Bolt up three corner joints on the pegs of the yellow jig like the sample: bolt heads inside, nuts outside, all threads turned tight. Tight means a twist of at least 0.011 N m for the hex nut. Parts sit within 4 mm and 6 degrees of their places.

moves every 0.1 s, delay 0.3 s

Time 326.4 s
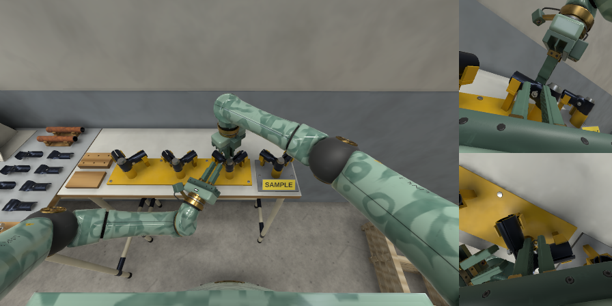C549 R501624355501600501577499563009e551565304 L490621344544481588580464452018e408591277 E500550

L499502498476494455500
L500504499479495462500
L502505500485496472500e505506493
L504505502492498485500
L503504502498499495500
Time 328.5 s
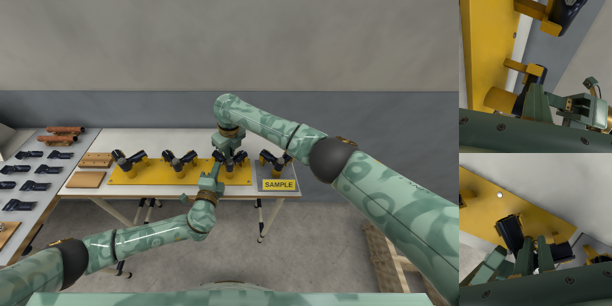C549 R501624356501600501577498563009e551565304 L490623346519508598490401510000e414601266 E500550

L495498506
L496490505
R496499497 L501486500
L504491497
L507500494
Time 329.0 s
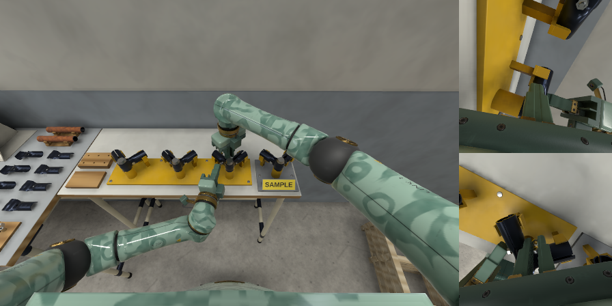C549 R501624355501600501577499563009e551565304 L489626346519508598490401510000e414601266 E500550

L505507495
L501511499
L497507504
L495498506
L496490504
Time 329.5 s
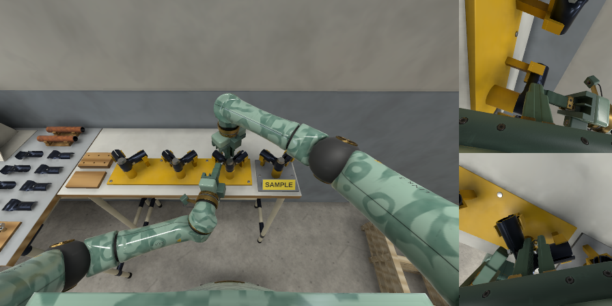C549 R501624356501600501577499563009e551565304 L491624345519508598490401510000e415601265 E500550

L501486501
L504491497
L507499494
L506507495
L502511499
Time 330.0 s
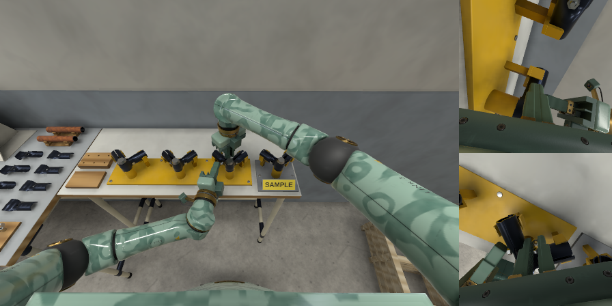C549 R501624356501600501577499564009e551564304 L489624347519509598491401511000e414601266 E500550

L497507503
L495499506
L496491505
L501486501
R496500496 L504490497
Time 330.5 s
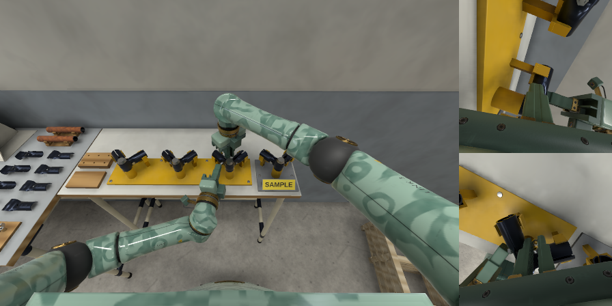C549 R501624356501600501577499563009e551565304 L490626346519508598490401510000e415602265 E500550

L507500494
L506507495
L502511499
L497507503
L495499506
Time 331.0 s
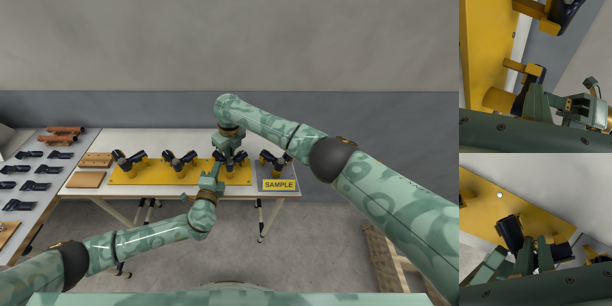C549 R501624356501600501577498563009e552565304 L491623346519508598490401510000e415602265 E500550

L496491505
L500486501
L504491497
L507499494
L506507495
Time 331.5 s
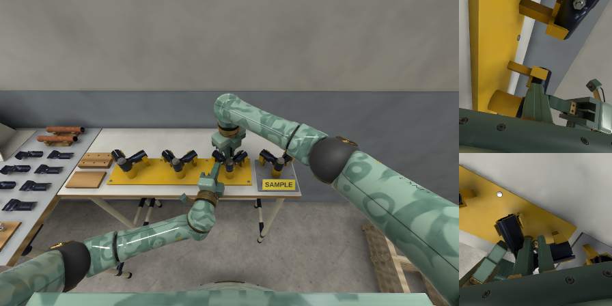C549 R501624355501600501577499563009e552565304 L490625347519508598490401510000e414601265 E500550

L502511499
L497508503
L494498506
L495490505
L501487500
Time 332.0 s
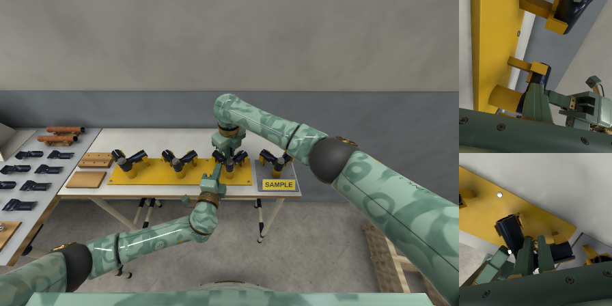C549 R501624356501600501577498563009e551565304 L491626346519508598490401510000e416602264 E500550

L505492496
L507500494
L505507495
L501511499500501500500
L497507503
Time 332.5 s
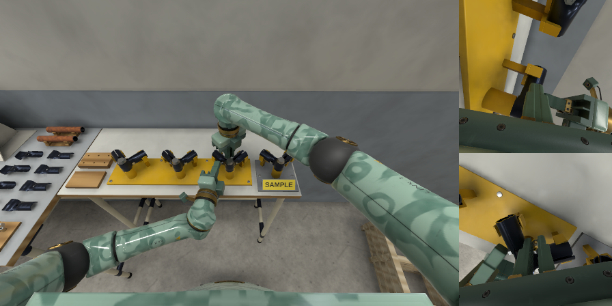C549 R501624355501600501577498563009e552565304 L490623347519509598491401510000e415602264 E500550

L495498506
L497490504
L500486501
L504492497
L506500494
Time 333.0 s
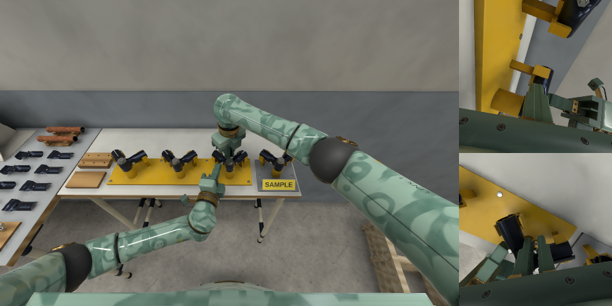C549 R501624355501600501577499563009e551565304 L490626347519509598491401511000e415602264 E500550

L506507495
L502511499
L498508503
L495498506
L495492506
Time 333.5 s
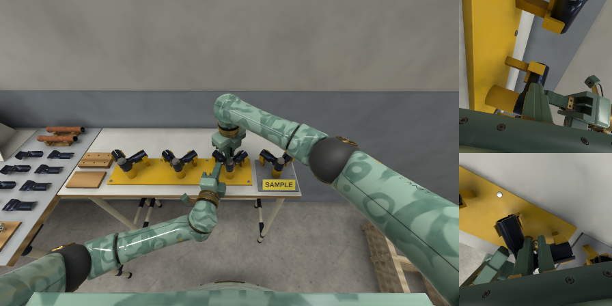C549 R501624356501600501577498563009e552565304 L491624346519508598491401510000e416602264 E500550

L498487504
L504491497
L506499494
L506507495
L502511499
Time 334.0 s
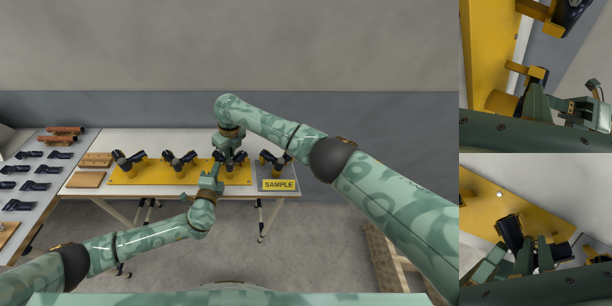C549 R501624355501600501577499564009e552565304 L490624347519509598491401511000e415602264 E500550

L498508503
L495499506
R496500497 L495494505
L497491503
L502492500
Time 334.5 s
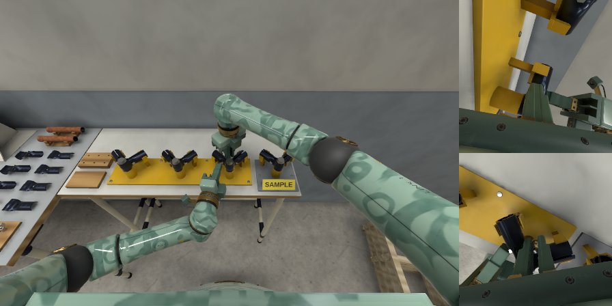C549 R501624356501600501577498563009e551565304 L491626346520508598490401510000e416603264 E500550

hold
hold
hold
L499499496
L499500493500501500518
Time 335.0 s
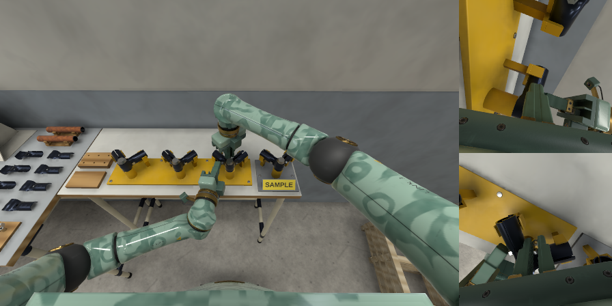C549 R501624355501600501577499563009e552565304 L490624347519509598491401511000e415602264 E500550

L500501493
L501501496501500500500
L501501498
R496499496 L500500499
hold
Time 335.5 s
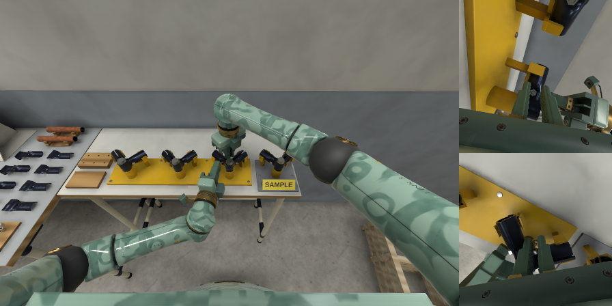C549 R501624355501600501577499563009e551565304 L490624345520509598491401511018e414602263 E500550

hold
hold
hold
L499499499
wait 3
L500500504
L501501507
L502502503
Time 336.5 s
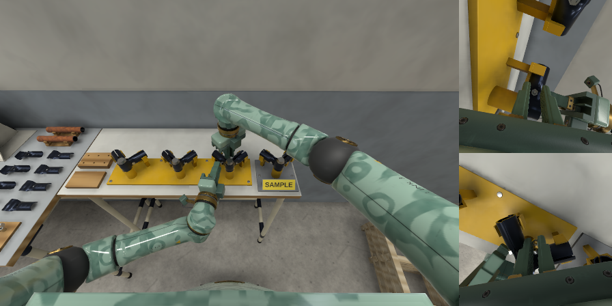C549 R501624355501600501577499563009e551565304 L490624345520508598491401510018e415603262 E500550

L503503498
L503503495
L503504495
L502507496499500500500
L501510496
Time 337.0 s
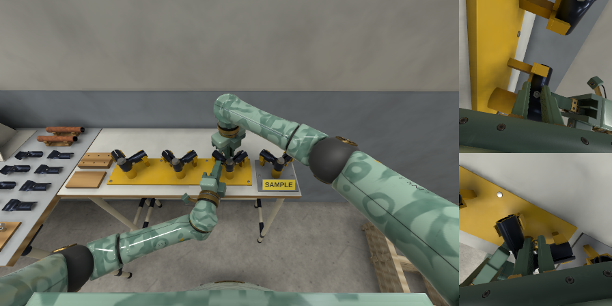C549 R501624355501600501577499563009e551565304 L491626347520508598491401510019e416603263 E500550

L499508494
L497502494
L496490498
L494486503
L496491507
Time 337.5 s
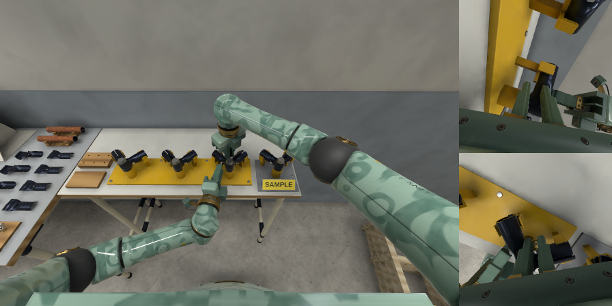C549 R501624355501600501577499563009e551565304 L492628345519508598491401510018e417604262 E500550

L499499508
L501503503
L503504497
L504504495
L503504495
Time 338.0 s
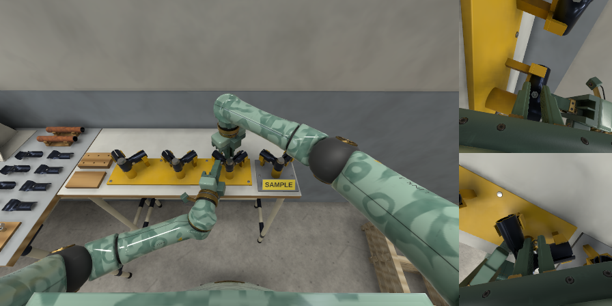C549 R501624355501600501577499563009e551565304 L491625347519509598491401510018e416603263 E500550

L502507496
L501510496
L500508493499500500500
L498504491e495500498
L495496496
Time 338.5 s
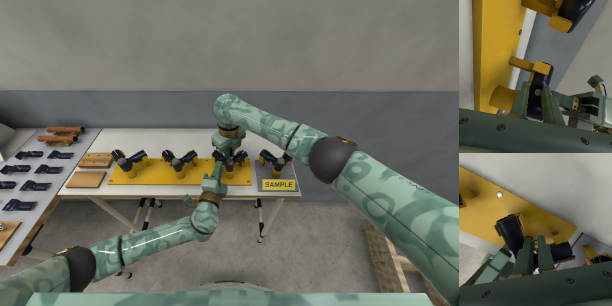C549 R501624356501600501577498563009e551565304 L492626346519507598490401509021e418604263 E500550

R496499497 L495486503
L496490502
R496499496 L497497500
L498500499
hold
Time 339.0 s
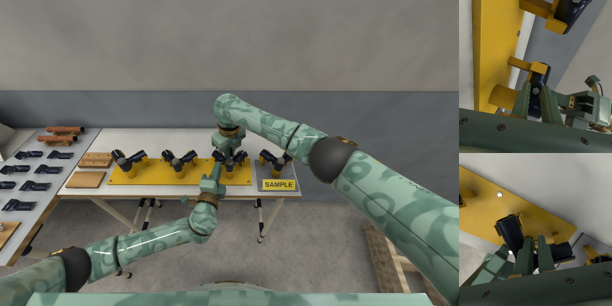C549 R501624355501600501577499563009e551565304 L491624345519508598490401510018e416603262 E500550

hold
L500499501
L501500504
L502499504
L502499502
hold
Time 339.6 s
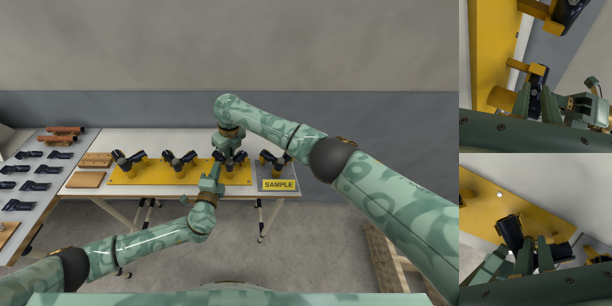C549 R501624355501600501577499563009e552565304 L490624345519508598490401510018e415603262 E500550

hold
L499499499500500500482
hold
hold
hold
